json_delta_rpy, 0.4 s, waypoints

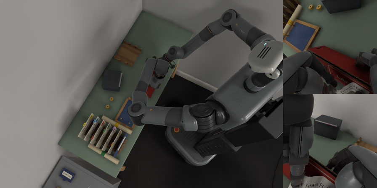R 493 96 837, -25 32 -91, 78 63 0, 45, tips 17 15 124, 26 77 125, 6 76 125, -15 73 121. L 434 124 857, -9 -41 -91, -2 -91 41, 0, tips 15 -40 123, 24 -51 125, 6 -45 64, -14 -43 57. Base. Camera 100 537 2267, 23 -19 -95, -66 -76 -1

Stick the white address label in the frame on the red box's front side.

{"right": {"position": {"x": -0.3, "y": 0.3, "z": -0.4}, "rotation": {"roll": 0.0, "pitch": 0.1, "yaw": 0.1}, "grip": 0.32, "thumb": {"thumb_x": 0.1, "thumb_y": 8.0, "thumb_z": -0.7}, "index": {"index_x": -0.2, "index_y": -3.4, "index_z": -0.4}, "middle": {"middle_x": 0.0, "middle_y": -3.2, "middle_z": -0.7}, "ring": {"ring_x": 0.1, "ring_y": -2.3, "ring_z": -0.3}}, "left": {"position": {"x": 0.7, "y": 1.3, "z": -0.4}, "rotation": {"roll": -0.2, "pitch": 0.2, "yaw": 0.1}, "grip": 0.01, "thumb": {"thumb_x": 2.2, "thumb_y": 7.5, "thumb_z": -0.1}, "index": {"index_x": 1.1, "index_y": -9.5, "index_z": 0.0}, "middle": {"middle_x": 0.0, "middle_y": 1.0, "middle_z": 4.0}, "ring": {"ring_x": 0.0, "ring_y": 1.0, "ring_z": 4.0}}}
